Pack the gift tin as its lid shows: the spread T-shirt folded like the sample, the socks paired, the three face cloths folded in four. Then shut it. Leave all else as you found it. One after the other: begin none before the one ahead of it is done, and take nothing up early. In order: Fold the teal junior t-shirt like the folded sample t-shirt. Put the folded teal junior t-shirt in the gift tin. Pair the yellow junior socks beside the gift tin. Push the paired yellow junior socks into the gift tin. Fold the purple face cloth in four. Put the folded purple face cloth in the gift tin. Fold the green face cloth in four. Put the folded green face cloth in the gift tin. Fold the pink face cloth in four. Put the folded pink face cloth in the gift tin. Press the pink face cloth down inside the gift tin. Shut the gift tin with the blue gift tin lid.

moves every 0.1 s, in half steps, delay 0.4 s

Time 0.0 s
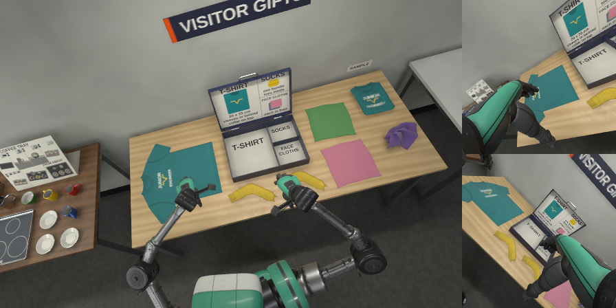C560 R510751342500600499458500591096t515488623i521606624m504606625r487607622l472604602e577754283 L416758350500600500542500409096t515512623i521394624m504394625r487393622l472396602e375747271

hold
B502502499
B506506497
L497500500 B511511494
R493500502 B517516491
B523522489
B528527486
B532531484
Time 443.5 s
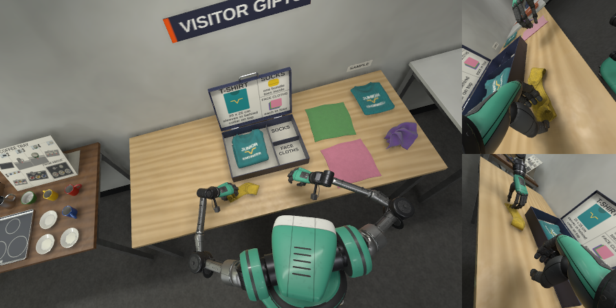C560 R529835384481598509413479545023t515528624i521566625m504566626r487566622l472568609e636809337 L439855376503600502411504454044t515483624i521424626m504424625r487423622l472422609e408828287

hold
hold
L501498498t500494500i500506500m500505500r500505500l500505500
L504498501
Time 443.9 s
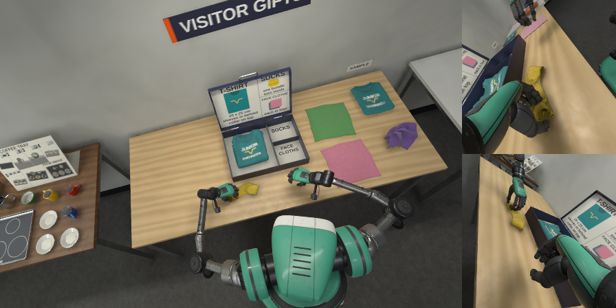C560 R529835384481598509413479545023t515528624i521566625m504566626r487566622l472568609e636809337 L439858376503600502411504454044t515483624i521424626m504424625r487423622l472422609e408829287

L506500502i500506500m500505500r500505500l500505500
L506500502t500495500i500506500m500505500r500506500l500505500
Lt500496500i500506500m500505500r500506500l500505500
L503498503t500495500i500506500m500505500r500506500l500505500
L506500502t500495500i500506500m500505500r500506500l500505500
L506500502t500495500i500506500m500505500r500506500l500505500
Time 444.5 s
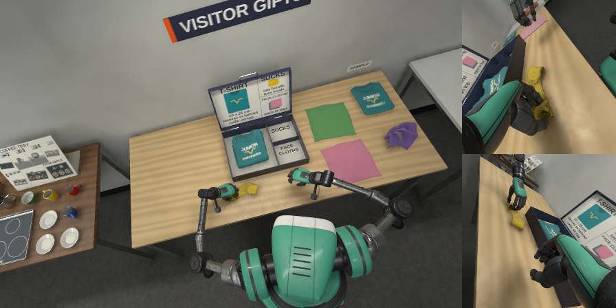C560 R529835384481598509413479545023t515528624i521566625m504566626r487566622l472568609e636809337 L440858376503600502411504454032t515477625i521430626m504430625r487429622l472427609e409829287

L506500502t500495500i500507500m500505500r500506500l501506500
Lt500495500i500507500m500505500r500506500l501506500
R500500500 L503500503t500495500i500507500m500505500r500506500l500505500
L506500502t500494500i500508499m500506500r500506500l500505500
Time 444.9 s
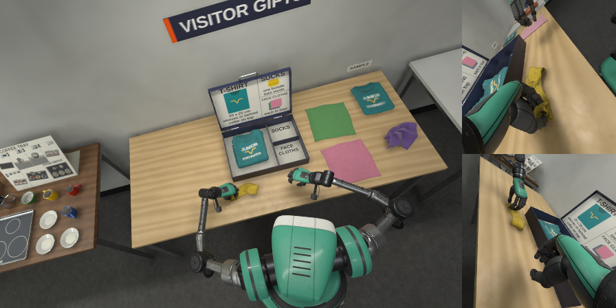C560 R529835384481598509413479545023t515528624i521566625m504566626r487566622l472568609e636809337 L441858377503600502411504454019t515471625i521438626m504436625r487437622l472434609e409829288

L506500502t500494500i500508499m500506500r500506500l500505500
L506500502t500494499i500507498m500506499r500506499l500505500
L504500501t500492499m500506499r500506499l500506500
L504500501t500496499i500503499m500506500l500506500
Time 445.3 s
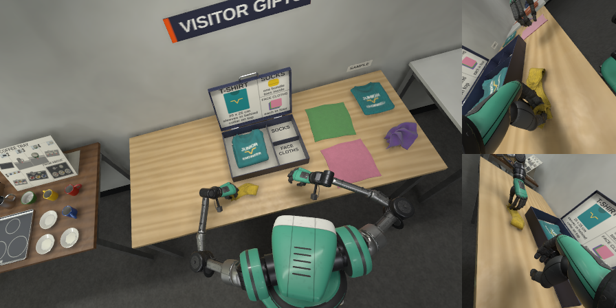C560 R529835384481598509413479545023t515528624i521566625m504566626r487566622l472568609e636809337 L442858377503600502411504454007t515466625i521445626m504442626r487444622l472441609e409829288

Lm500506500
Lt501487497i499506498m501502499
Lt502474491i498512495m501504496
Lt504464485i497517492m501507495
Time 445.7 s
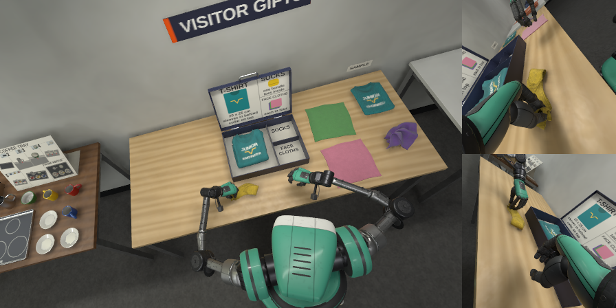C560 R529835384481598509413479545023t515528624i521566625m504566626r487566622l472568609e636809337 L443857378503600502411504454002t515466626i521450625m503448626r487452621l472447610e410829289

Lt504462483i497520491m501509495
hold
Lt504464483
hold
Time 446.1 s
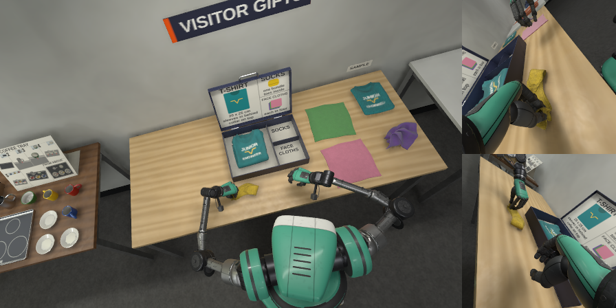C560 R529835384481598509413479545023t515528624i521566625m504566626r487566622l472568609e636809337 L443857378503600502411504454000t515464626i522450626m504449626r487453621l472451609e410830289

hold
L502498501
L503494500499500502500
L504490501497502503500
L504488501499504504500
L506484502498506506500
L506484502498506506500
L506484502498506506500
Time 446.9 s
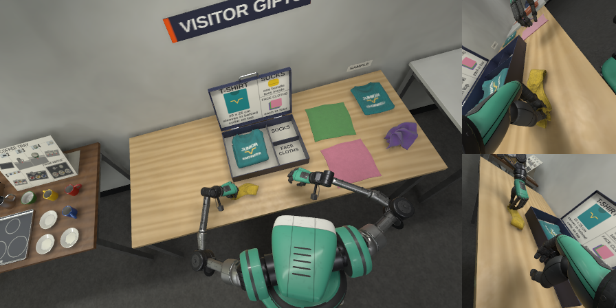C560 R529835384481598509413479545023t515528624i521566625m504566626r487566622l472568609e636809337 L444857378502600501411503454000t515463626i523450626m504449626r487453621l472451609e410829290

L507486504498506506500
L507486504498506506500
L509488502498506506500
L509488502498506506500
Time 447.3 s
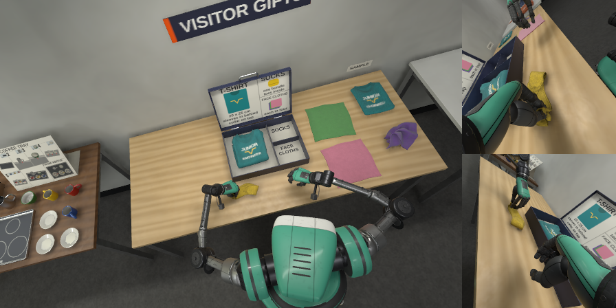C560 R529835385481598509413479545023t515528624i521566625m504566626r487566622l472568609e636809337 L445854378499600500409499458000t515463626i523450626m504449626r487453621l472451609e410828293

L509488502498506506500
L510490503498506506500
L509490505498506506500
L510490506498506506500
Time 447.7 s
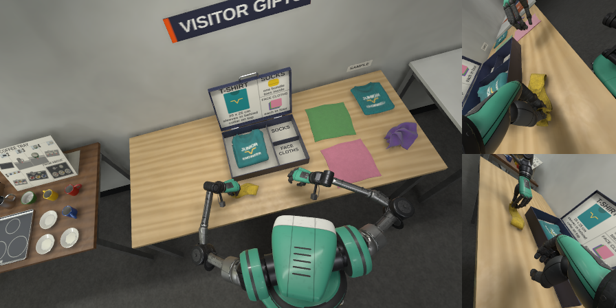C560 R529835385481598509413479545023t515528624i521566625m504566626r487566622l472568609e636809337 L446851379494600498408494462000t515463626i523450626m504449626r487453621l472451609e411827297

L512490505498506506500
L512492505498506506500
L512492505499506504500
L512492505499508504500
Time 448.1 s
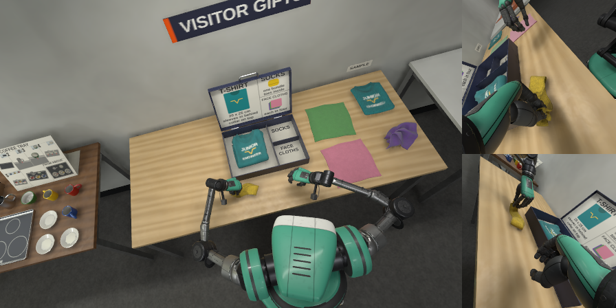C560 R529835385481598509413479545023t515528624i521566625m504566626r487566622l472568609e636809337 L448849380490599497407489466000t515463626i523450626m504449626r487453621l472451609e412826301

L512492505499508507500
L512492505499506507500
L512494505498506506500
L512496505499506504500
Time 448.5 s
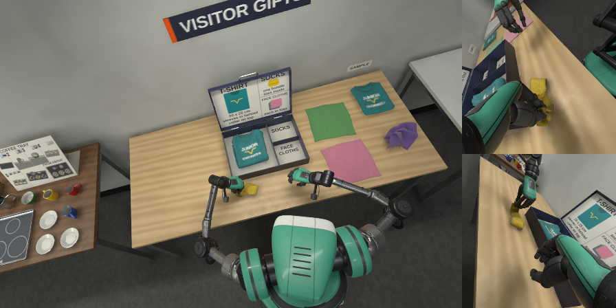C560 R529835385481598509413479545023t515528624i521566625m504566626r487566622l472568609e636809337 L450848381486599496406485470000t515463626i523450626m504450626r487453621l472451609e414825305

L513496503499506504500
L513498503498506506500
L512498502498506506500
L512498502501506506500
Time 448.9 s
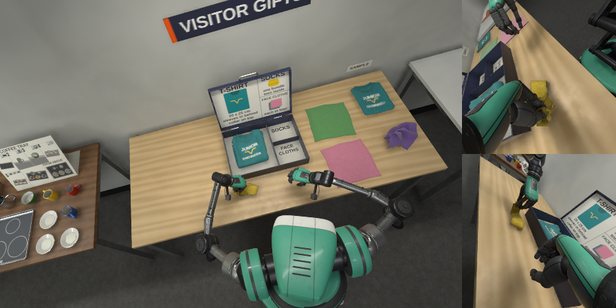C560 R529835384481598509413479545023t515528624i521566625m504566626r487566622l472568609e636809337 L453846382481598495405481475000t515463626i523450626m504450625r487453621l472451609e416824308

L512498502501508506500
L512500502499508504500
L512500502499506504500
L512498502501506506500
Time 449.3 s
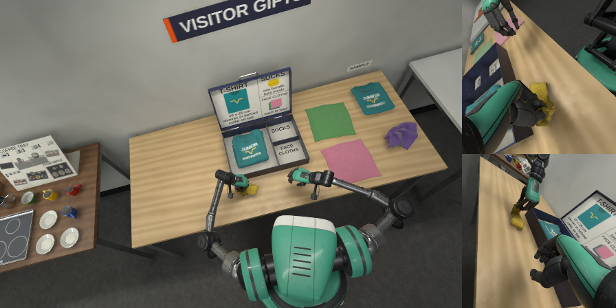C560 R529835385481598509413479545023t515528624i521566625m504566626r487566622l472568609e636809337 L455846383477597495405477480000t515463626i523450626m504450625r487453621l472451609e418823311

L512498502499508507500
L510498501499508507500
L510500501499506504500
L512500502499506504500
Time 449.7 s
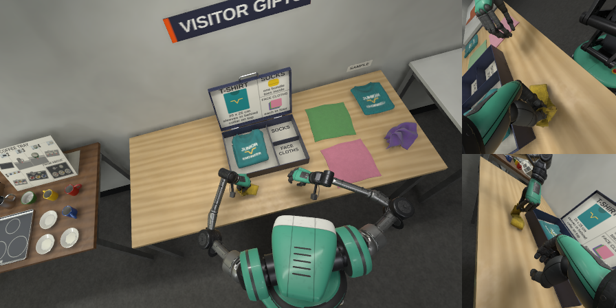C560 R529835385481598509413479545023t515528624i521566625m504566626r487566622l472568609e636809337 L457846383474596496405473484000t515463626i523450626m504450625r487453621l472451609e419823314

L512500502501506506500
L513498500501506506500e501488508
L511500499499508504500e498484509
L510500501498508506500e501484508
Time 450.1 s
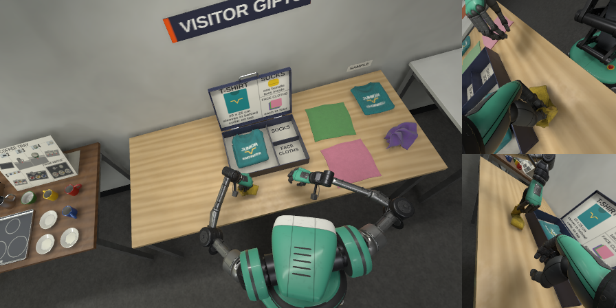C560 R529835385481598509413479545023t515528624i521566625m504566626r487566622l472568609e636809337 L459846383469595497405469490000t515463626i523450626m504450625r487453621l472451609e421822316

L510500501501506506500e502486510
L512498502501506506500
L510500501501506506500
L511502499501506506500
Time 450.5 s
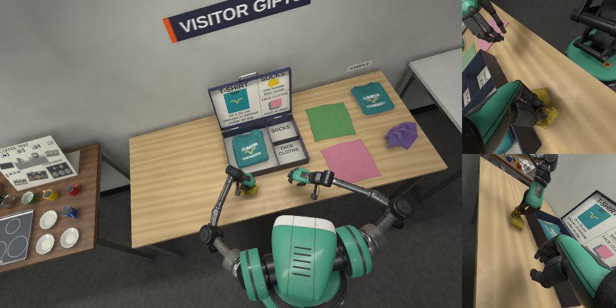C560 R529835384481598509413479545023t515528624i521566625m504566626r487566622l472568609e636809337 L461846384465594498406465495000t515463626i523450626m504450625r487453621l472451609e421820318

L511502499501506506500
L511504499501508506500
L511504499501508506500
L511506499501506506500
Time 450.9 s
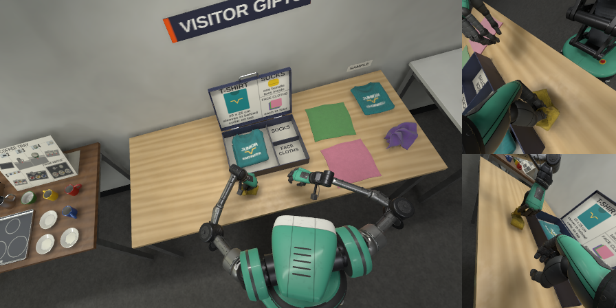C560 R529835385481598509413479545023t515528624i521566625m504566626r487566622l472568609e636809337 L464846384461592500408461499000t515463626i523450626m504450625r487453621l472451609e422818320

L511506499501506506500e502488507
L513508497501506506500e499484507
L510506498501506506500e499486507
L510508498499506504500e502494507
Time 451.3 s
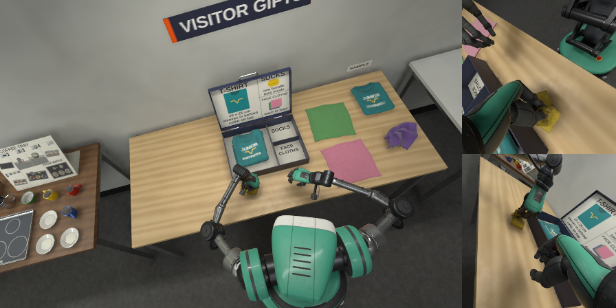C560 R529835385481598509413479545023t515528624i521566625m504566626r487566622l472568609e636809337 L466847384458591502409458503000t515463626i523450626m504450625r487453621l472451609e424818321

L510506498501506506500
L510506498501506506500
L508506499501506506500
L507508498501504506500
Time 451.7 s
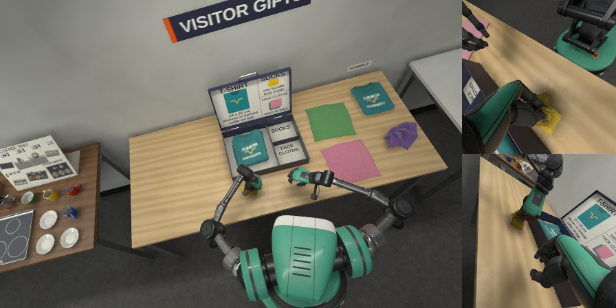C560 R529835384481598509413479545023t515528624i521566625m504566626r487566622l472568609e636809337 L468848384454589504412454507000t515463626i523450626m504450625r487453621l472451609e424816322

L507508498501504506500
L504506498502504504500
L503502500500502503500
hold
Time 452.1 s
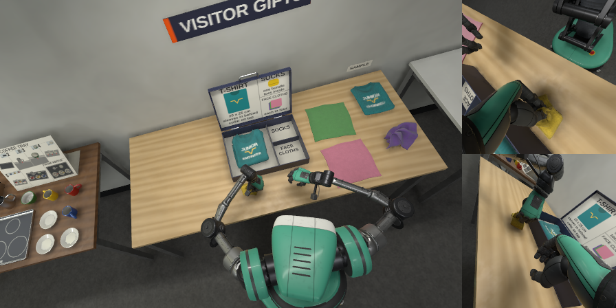C560 R529835384481598509413479545023t515528624i521566625m504566626r487566622l472568609e636809337 L470850384450587506414450511000t515463626i523450626m504450625r487453621l472451609e425816323

L500500500
hold
hold
hold
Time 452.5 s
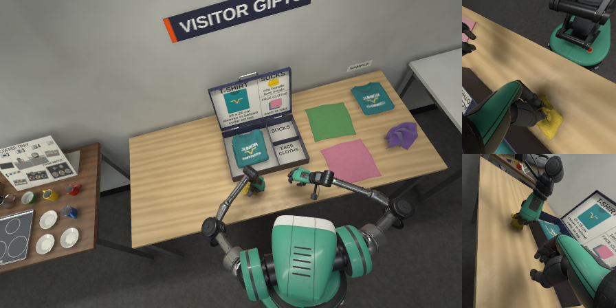C560 R529835384481598509413479545023t515528624i521566625m504566626r487566622l472568609e636809337 L470851384448585508416448512000t515463626i523450626m504450625r487453621l472451609e426816324

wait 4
L504502498501502498500
L507504498500502497500
L508504499498502496500
L510504501498502496500
L506502499500502497500
L503500500
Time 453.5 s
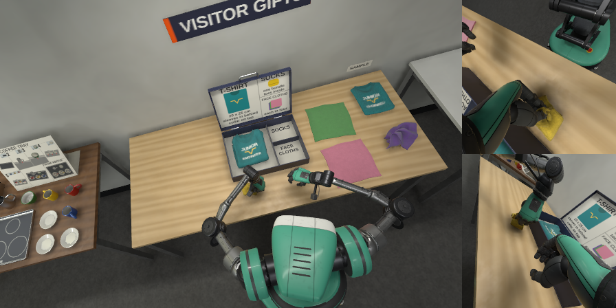C560 R529835385481598509413479545023t515528624i521566625m504566626r487566622l472568609e636809337 L471851383449586508415448513000t515463626i523450626m504450625r487453621l472451609e426816324

hold
hold
hold
L500498500501500496500i496519491
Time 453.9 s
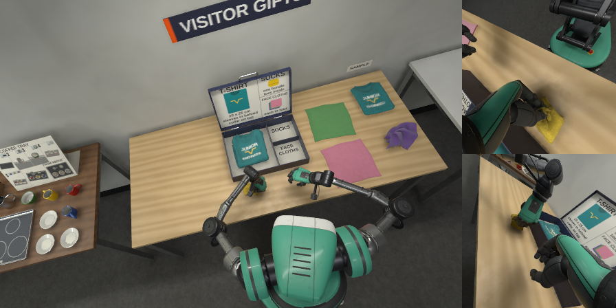C560 R529835385481598509413479545023t515528624i521566625m504566626r487566622l472568609e636809337 L472852384451587508414450514000t515463626i523450626m504450625r487453621l472451609e426817324

L501498498499500492500t502475489i498508496m500502497r500495501l499495500
L501498498498500490500t500495496i499495499m500491499r500490501l499487501
L500500500498500490500t500508499i499487500m500489500r500481502l500486500
L500500500499500492500t500511500i499485501m500487501r500485501l501487500
L501498498499500492500t500512501i499488500r500493499l500493499
L501498498498500490500t500505500i499497499m500496500r500498499l500496500
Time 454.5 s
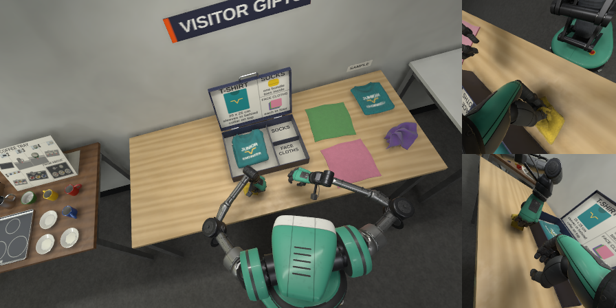C560 R529835384481598509413479545023t515528624i521566625m504566626r487566622l472568609e636809337 L473852383454589508412454514000t515462625i522448626m504448625r487450622l472448609e426818323

L501500498498500490500t500501500
L500500500t500499500r500499500l501499500
hold
hold
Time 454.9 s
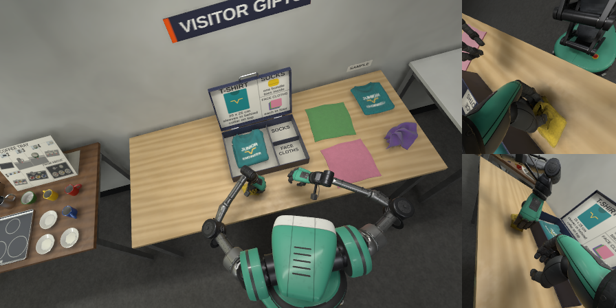C560 R529835385481598509413479545023t515528624i521566625m504566626r487566622l472568609e636809337 L473852383460592507410460515023t515472624i521433626m504434626r487435622l472433609e425818322

hold
hold
L501498498500500497500
L501498498499500494500
